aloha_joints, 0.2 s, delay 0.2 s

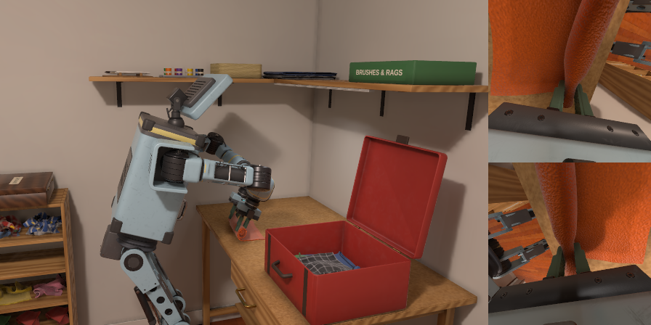R joints 99 2 -111 78 -70 74 -20, 369 30 44, -42 0 -91, 91 -1 -42, 18. L joints 105 36 -120 97 105 -72 -37, 383 210 42, -41 0 -91, -91 0 41, 18. Torso joints 466. Base. Camera -142 -1782 767, 27 94 -21, 96 -28 2
[1.838, 0.636, -2.087, 1.686, 1.841, -1.259, -0.640, 0.17, 1.728, 0.042, -1.946, 1.354, -1.227, 1.288, -0.346, 0.16, 0.466, 0.000, 0.000, 0.000]

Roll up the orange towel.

[1.745, 0.521, -2.040, 1.377, 2.036, -1.474, -0.843, 0.15, 1.625, -0.046, -1.892, 1.004, -1.065, 1.515, -0.588, 0.15, 0.466, 0.000, 0.000, 0.000]
